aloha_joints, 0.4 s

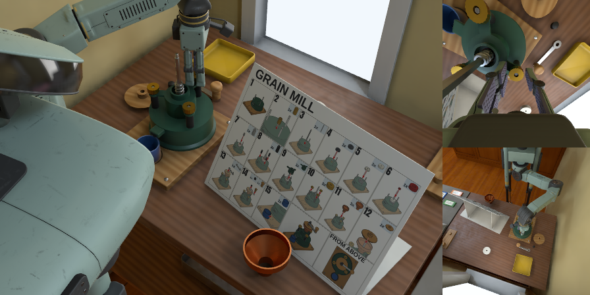R joints -54 103 78 93 76 101 29, 742 54 147, 0 0 -100, 94 33 0, 36. Torso joints 610. Base. Camera -171 -456 1004, 61 30 -73, 43 -90 -1
[-0.946, 1.794, 1.358, 1.630, 1.329, 1.767, 0.505, 0.30, 0.610, 0.000, 0.000, 0.000]

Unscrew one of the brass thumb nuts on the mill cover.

[-0.952, 1.814, 1.371, 1.632, 1.312, 1.748, 1.514, 0.30, 0.609, 0.000, 0.000, 0.000]
